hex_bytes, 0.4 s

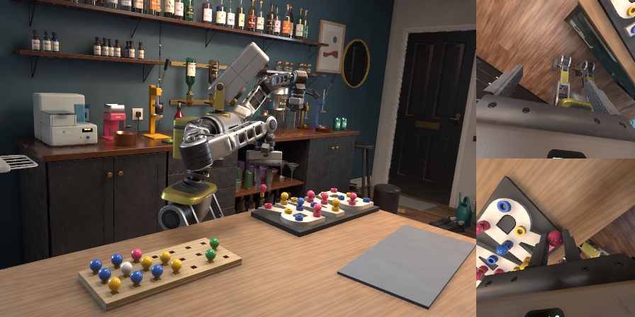R 103 350 1268, 2 99 -14, -98 0 -19, 25. L 266 190 1772, 0 100 0, -31 0 -95, 110. Base. Camera 473, 1 20 98, 100 -6 0

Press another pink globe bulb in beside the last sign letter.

5D86578F380A7F27A2DBF800800800800800800000800800800
